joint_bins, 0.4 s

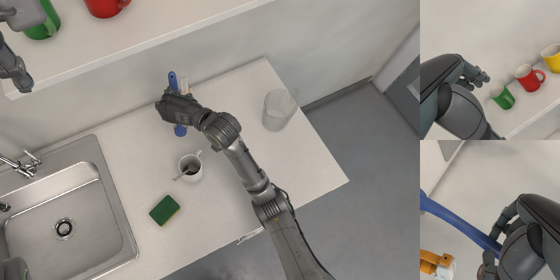R joints 43 18 104 28 -72 -71, 827 -228 278, 86 -26 -43, 30 95 3, 8, tips 21 37 127, 22 72 129, 8 54 75, -12 51 67, -26 50 61. L joints 132 13 42 15 -112 21, 640 -21 862, 33 -4 -94, -94 12 -33, 114, tips 18 13 147, 25 -124 148, 5 -124 149, -15 -125 145, -33 -123 122. Torso joints 806. Camera 326 -111 1110, 35 -17 -92, -44 -90 0

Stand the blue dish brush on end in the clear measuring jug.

110 177 142 164 154 117 0 128 128 128 128 128 128 128 128 128 128 128 128 128 128 128 128 128 128 128 128 128 255 128 128 128 128 128 128 128 128 128 128 128 128 128 128 128 128
